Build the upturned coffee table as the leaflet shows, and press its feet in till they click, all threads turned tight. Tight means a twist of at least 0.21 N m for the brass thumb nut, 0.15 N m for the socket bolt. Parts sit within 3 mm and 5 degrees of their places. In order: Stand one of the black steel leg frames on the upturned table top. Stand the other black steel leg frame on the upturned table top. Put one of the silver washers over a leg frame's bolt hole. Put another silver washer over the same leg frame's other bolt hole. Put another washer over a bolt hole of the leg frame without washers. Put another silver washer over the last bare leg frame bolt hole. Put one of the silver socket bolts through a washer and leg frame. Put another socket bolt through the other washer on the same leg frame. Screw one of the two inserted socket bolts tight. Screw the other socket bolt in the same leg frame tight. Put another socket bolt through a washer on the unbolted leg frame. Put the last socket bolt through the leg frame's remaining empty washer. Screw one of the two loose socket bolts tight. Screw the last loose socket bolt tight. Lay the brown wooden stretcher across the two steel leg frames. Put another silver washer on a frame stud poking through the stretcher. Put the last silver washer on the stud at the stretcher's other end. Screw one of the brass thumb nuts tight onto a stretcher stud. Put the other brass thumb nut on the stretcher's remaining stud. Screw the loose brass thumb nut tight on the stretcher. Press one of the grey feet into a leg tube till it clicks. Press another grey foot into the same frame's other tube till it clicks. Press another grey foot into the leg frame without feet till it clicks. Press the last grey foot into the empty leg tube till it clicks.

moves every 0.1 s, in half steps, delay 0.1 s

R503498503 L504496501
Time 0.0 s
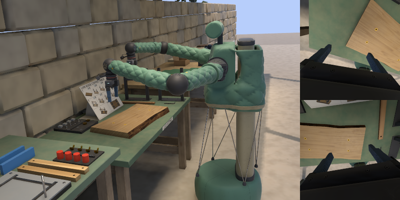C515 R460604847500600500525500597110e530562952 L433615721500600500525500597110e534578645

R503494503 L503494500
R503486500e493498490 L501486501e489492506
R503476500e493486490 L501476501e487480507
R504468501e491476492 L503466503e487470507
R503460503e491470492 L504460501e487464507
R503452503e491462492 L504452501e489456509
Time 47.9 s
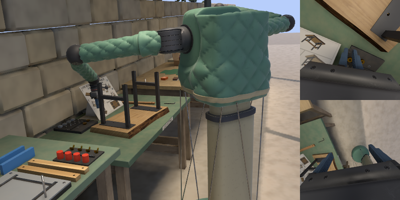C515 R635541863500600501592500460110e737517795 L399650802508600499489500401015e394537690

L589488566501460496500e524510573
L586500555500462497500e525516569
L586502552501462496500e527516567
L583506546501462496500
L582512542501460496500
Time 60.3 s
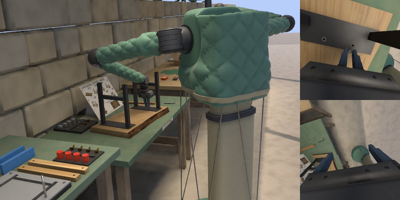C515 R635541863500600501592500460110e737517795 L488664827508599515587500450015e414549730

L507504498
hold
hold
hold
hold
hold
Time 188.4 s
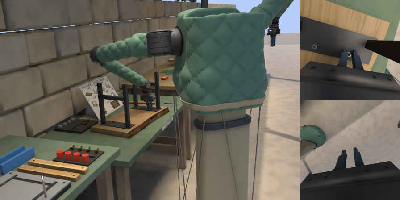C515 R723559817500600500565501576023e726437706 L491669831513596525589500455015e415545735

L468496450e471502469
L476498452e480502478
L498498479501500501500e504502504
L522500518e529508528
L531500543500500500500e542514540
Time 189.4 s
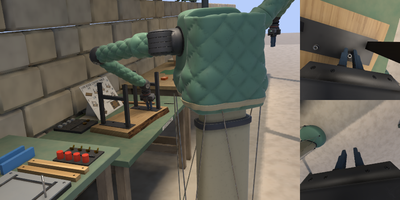C515 R724559816499600500565500576023e726437705 L489669829515595527589499455015e411546731

L498498476
L523498516e533506535
L531500543
L516498529
L494500492
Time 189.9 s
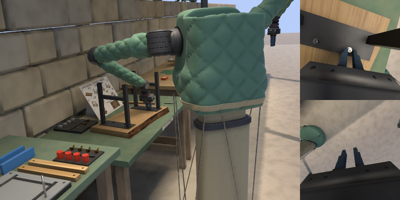C515 R723559816500600500565500576023e726438706 L490669829514595527589500455015e414546734

L488496480
L490496485
hold
hold
L505498515
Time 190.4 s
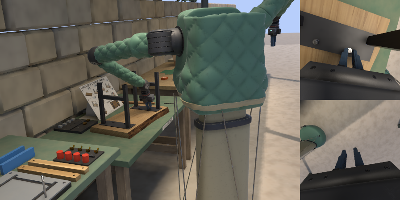C515 R723558815500600500565500576023e726437706 L489668827514595528589500455015e412546732

L505498524
L490498496
L474496461e481494482
L478496457
L498496476
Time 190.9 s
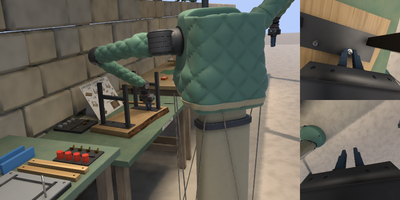C515 R723559816499600500565500576023e726437705 L488669826515595527589499455015e410545730

L520496514
L529498542
L519496546
L499500518
L478496479
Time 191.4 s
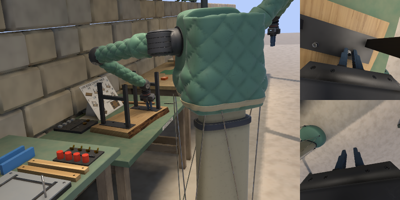C515 R723559816500600500565500576023e726438706 L490669831514595527589500455015e414546734

L468494450e473496471
L475496451e481496479
L498496476e504500504
L522500515
L529500542
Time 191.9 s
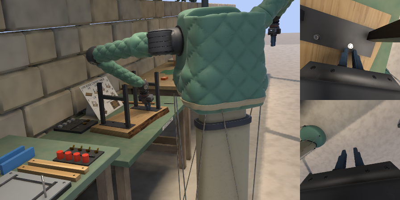C515 R723558815500600500565500576023e726437705 L488668824515595528589500455015e410545730

L516496532
L496498496
L488496483
hold
L496496493
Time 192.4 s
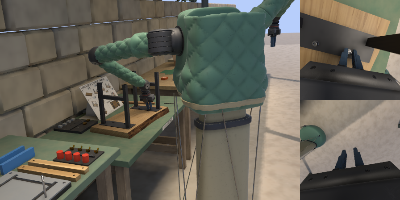C515 R724559816499600500565500576023e726437705 L489669828514595527589500455015e412546732

hold
hold
hold
L500498500
hold
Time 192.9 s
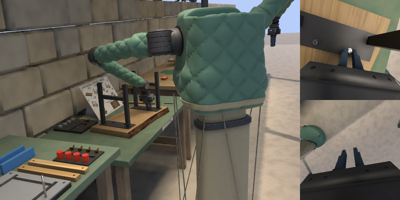C515 R723559816500600500565500576023e726437706 L489669828514595527589500455015e412546732

hold
hold
hold
hold
L501498499500500500486
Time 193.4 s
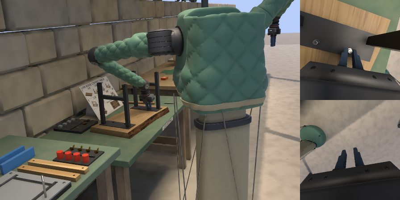C515 R723558816500600500565500576023e726437706 L489669828514595527589500455015e412546732

hold
hold
hold
hold
hold
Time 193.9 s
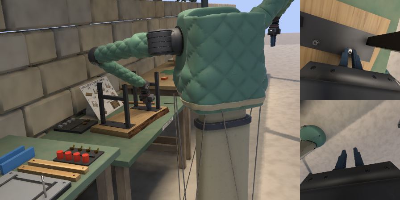C515 R723559816500600500565500576023e726437706 L489669828514595527589500455012e412546732

L500496497500508500500
L500496497500520500500
L500496497500530500500e510496513
L500496497501536501500
L500496497501536501500
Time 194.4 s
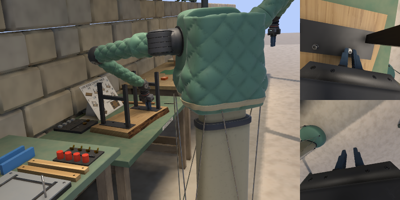C515 R723559816500600500565500576023e726438706 L489669828519595524579500439012e413545733

L499496499501538499500
L499496499501536499500
L499498499501536501500
L499498499501536501500e513512510
L499498499500534500500
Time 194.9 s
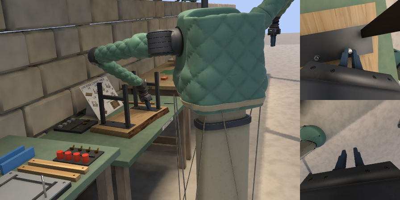C515 R723558816500600500565500576023e726437706 L489669828526595517555500417012e413546732

L499498499500534500500
L499498499501536499500
L499498499501528499500
hold
L499498499501502501500
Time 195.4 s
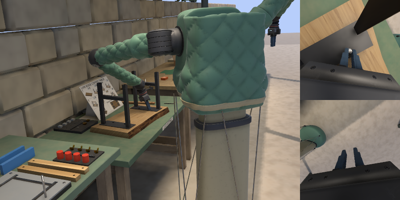C515 R723559816500600500565500576023e726437706 L489669828530595510533499405011e413549732

hold
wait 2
L499498499500498500511
hold
hold
L500498497
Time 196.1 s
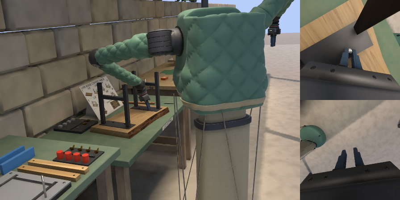C515 R723559816500600500565500576023e726437706 L489669828529595510533500405022e413549732

L498494496
L496472493e500488503
L493446487e489470495
L488416478e479454488
L484400471500500503500e470446477
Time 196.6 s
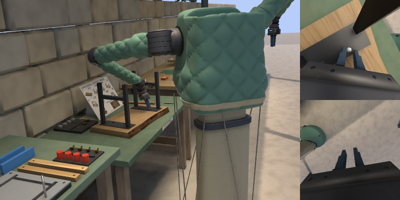C515 R723559816500600500565500576023e726437706 L488664827529595510533500406022e411545731

L479390466e468442472
L481390465499500504500e471440472
L481394465497500506500e475442474
L481394465496502507500e480440478
Re499508521 L482392475495502511500e490436487
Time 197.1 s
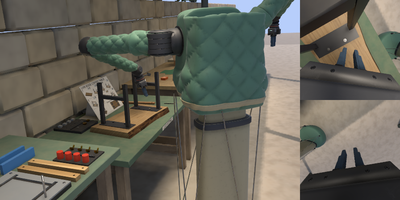C515 R723558816500600500565500576023e726437706 L483634818525596510533501406022e400524720

L487388485493500513500e500436497
L499392504493500513500e514436514
L506392523495500514500e529438531
L512394531495500514500e538446542
L513390532495500514500e542446543
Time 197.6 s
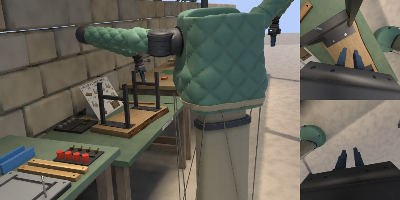C515 R723559816500600500565500576023e726437706 L482606818514599505533500406022e403506722

L509392522495500514500e537444533
L506394511495500514500e536442526
L502412504496500513500e529452519
L500442497497500509500e524468518
L497470497499500504500e516490515
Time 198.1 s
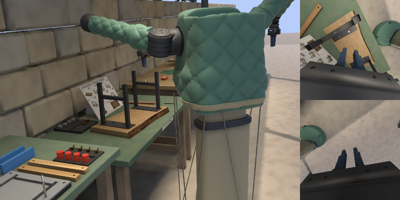C515 R723559816500600500565500576023e726437706 L485581823502600501533500406022e409492725

hold
hold
hold
hold
hold
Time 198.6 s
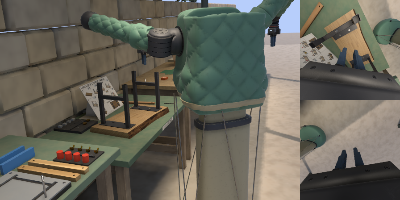C515 R723559816500600500565500576023e726437706 L484579824500600500533500406022e409492725

L498496493
L497496492
hold
hold
hold
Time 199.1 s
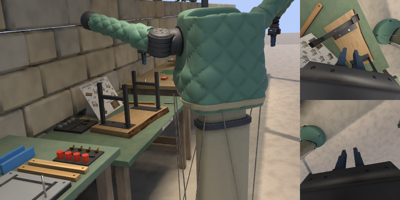C515 R723559816500600500565500576023e726437706 L484578823501600500533500406022e409492725

hold
B501500499
B504499499
B508497498
B513496497
B517495496
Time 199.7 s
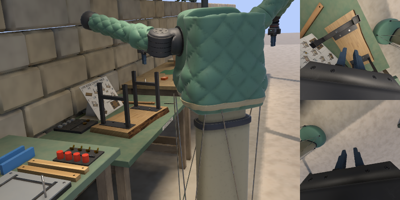C515 R724558816500600500566500575023e726437707 L485578824501600500533500405022e409492727

B522493496
B526492495
L500496497 B529492494
B532491493
B534490493
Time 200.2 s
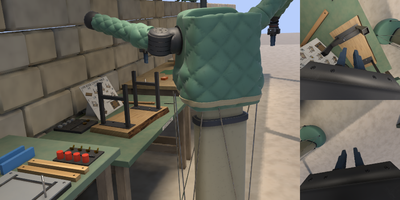C515 R727559827500600500567500574023e728437718 L489578839500600500531500405022e411492743

B535489493
B535489493
B536489493
B535489493
B534490493
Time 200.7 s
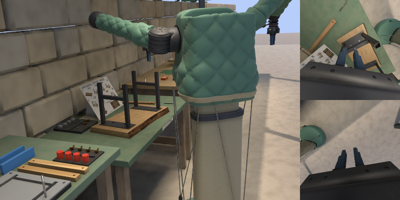C515 R733559844500600500569500572023e730437735 L495578863500600500528500404022e415491771

B531491493
B528492494
B525492495
B520494496
B516495497
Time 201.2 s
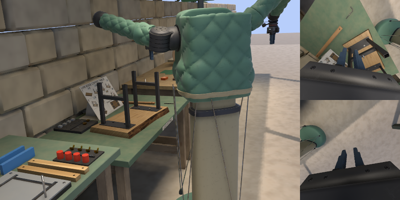C515 R737559856500600500571500571023e732437746 L500578880501600500526500403022e417491788

B511497498
B506498498
hold
hold
hold
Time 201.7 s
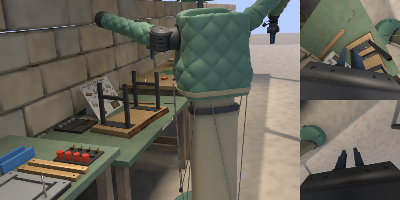C515 R739558859500600500571500570023e733437749 L502578885501600500525500403022e418491792

hold
hold
L482504510500502500540
L462512519500504500540
L440530531500508500540
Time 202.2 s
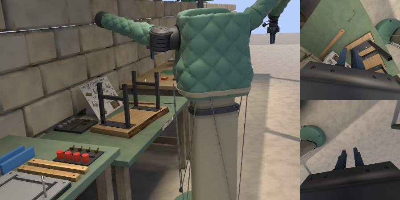C515 R739559859500600500571500570023e733437749 L500579886500600500525500403022e418492793

L424546541500510500521e500538511
L416556547500512500500e503540514
L416560547501514501500
L418560548501514501500
L418562548501514501500
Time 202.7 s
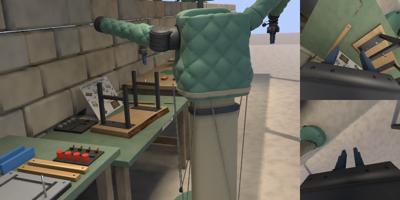C515 R739558859500600500571500570023e733437749 L481591897501600499515499401064e416501793

L418560548501516499500e515552525
L416558547501518499500e518548525
L415556546501524501500
L413560544501532501500
L417564540501534501500
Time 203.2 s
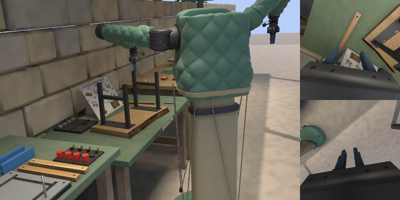C515 R739558859500600500571500570023e733437749 L459608910501600499499499400064e417513796

L423570534501534501500e530562532
L443568525501526501500e533554529
L462556516503518500500
L480532506
hold
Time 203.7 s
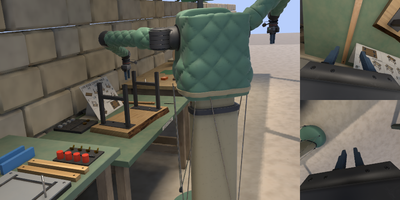C515 R739559859500600500571500570023e733437749 L442627919501600499472500404064e421527801

L500496497501500501500
hold
hold
hold
hold
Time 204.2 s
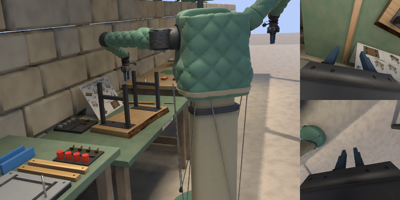C515 R739559859500600500571500570023e733437749 L442627919500600500472500404064e421527801

hold
hold
L498522496
L498550496
L498576496e533556526
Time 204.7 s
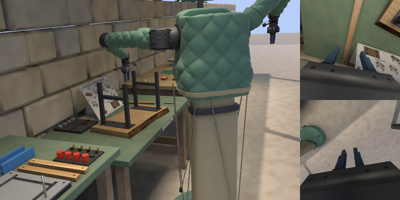C515 R739559859500600500571500570023e733437749 L442630919500600500472500404064e421528801

L497586497e537562528
L497596497e542568526
L496594496e543570525
L498592496e547574526
L498590496e551576524
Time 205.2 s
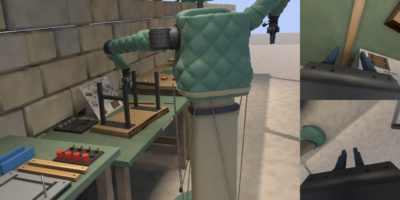C515 R739559859500600500571500570023e733437749 L441658919500600499472500404064e429545805

L500590497e557578524
R498496496 L498590496e560580521
L500574497e558572520
L498554496e551558519
L500526497
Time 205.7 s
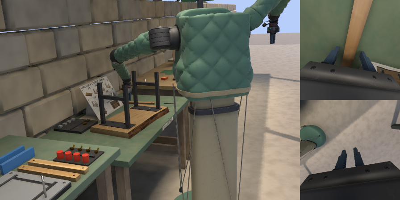C515 R739559859500600500571500570023e733437749 L441678919500600500472500404064e437558808

L498508496
hold
L498496496
hold
hold
L499496499
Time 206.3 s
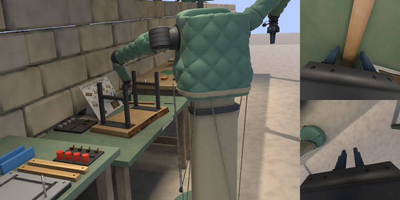C515 R739559859500600500571500570023e733437749 L441680919500600500472500404064e439561808

L497496500
hold
hold
hold
L498496496500500500460
L500496497500500500460
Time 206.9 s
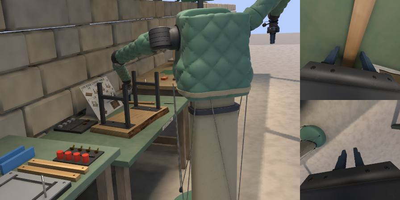C515 R739559859500600500571500570023e733437749 L441680919500600500472500404064e439561809

L500498497500500500460
L500498497500500500460
L500496497500500500465
hold
hold
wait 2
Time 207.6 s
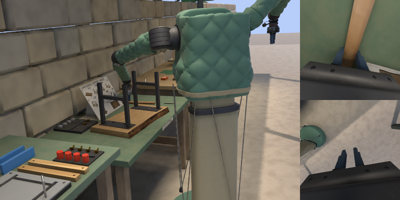C515 R739559859500600500571500570023e733437749 L441680919500600500472500404036e439561809

hold
L498476496
L498454496
L500426497
L504408496e482452502
L511396494e482438502
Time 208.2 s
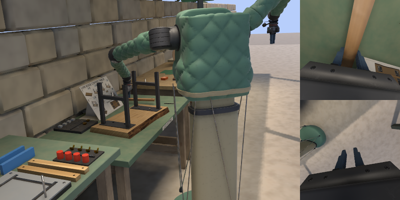C515 R739559859500600500571500570023e733437749 L441667919500600500472500404036e432551806

L520392491
L529386489
L536390485e486442497
L544394484499498499500e490444496
L550396479e494448500
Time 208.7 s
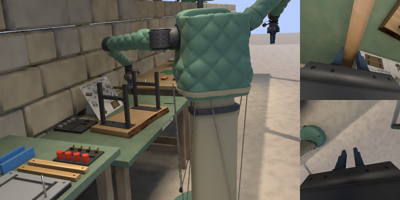C515 R739559859500600500571500570023e733437749 L450640916500600500473500404036e423532802

L555400475499496499500e494450497
L557404472e499448499
L560410466500496497500
L564408462501494499500
L564418456499492499500e500462497
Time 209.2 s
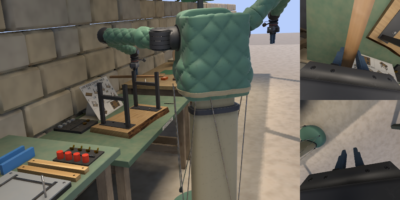C515 R739558859500600500571500570023e733437749 L464617910501600500476500403036e419519799

L567416450499490499500e503456500
L561422442499486499500e497456492
L555428434499484499500e491458483
L544432423499480499500e485466478
L532436412499474499500e477466467
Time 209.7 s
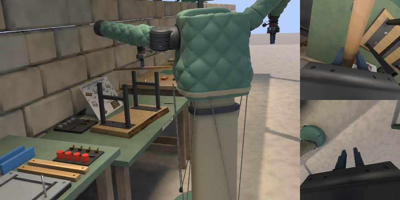C515 R739559859500600500571500570023e733437749 L481596893501600500490500400036e414503791

L512446401499470499500e466470454
L496458394499466499500e462478447
L481468393500464500500e455482434
L471476392500462500500e455492432
L461486393499462499500e453496425
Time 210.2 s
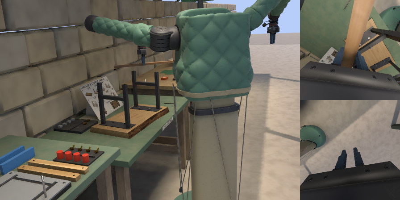C515 R739558859500600500571500570023e733437749 L480586866501600501522501402036e401496772

L455494393497462500500
L450500394497462500500
L450506396499464501500
L450512396500464500500e458522410
L450514396500464500500e461524405
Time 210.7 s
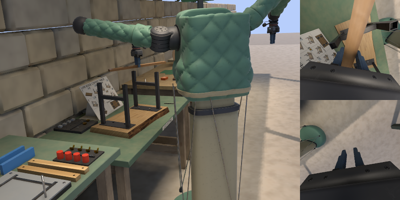C515 R739558859500600500571500570023e733437749 L468587839500600501554501416036e387500746

L454518398497466500500e467530410
L458526396497466500500e468538406
L464532396500466500500
L470540396500466500500e475564399
L477546397499470499500
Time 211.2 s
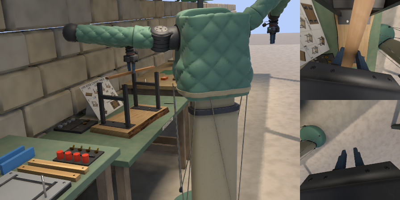C515 R739559859500600500571500570023e734437750 L459594815500600501575500434036e380508724

L481550404499472499500
L490548424500478500500
L496542449500486500500
L499524475
hold
